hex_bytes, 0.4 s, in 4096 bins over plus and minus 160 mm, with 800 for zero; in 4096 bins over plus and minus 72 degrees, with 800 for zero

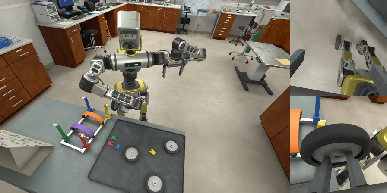R -160 695 672, -65 56 51, 31 -42 85, 25. L 207 495 774, 0 100 0, -97 0 -26, 110. Base. Camera 883, 3 67 74, 100 -5 0

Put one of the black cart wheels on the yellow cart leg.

77B6C68BA800800800FFF800800800800800800000800800800
